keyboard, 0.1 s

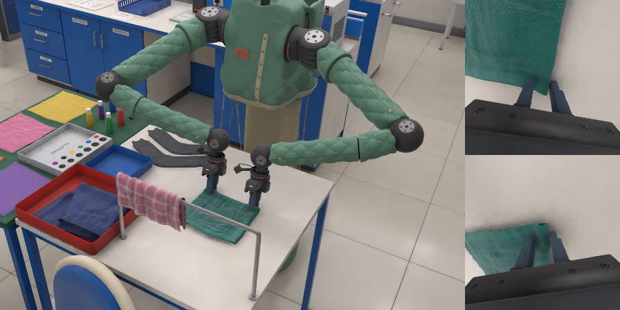R -34 1217 1567, -9 98 -17, 48 20 85, 28. L 129 1218 1473, -10 98 -17, 52 19 83, 29. Base. Camera 1242, 2 56 83, 100 -4 0

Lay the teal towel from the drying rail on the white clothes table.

R> d3 w5 i1 l1 x1 L> d3 w5 i1 l1
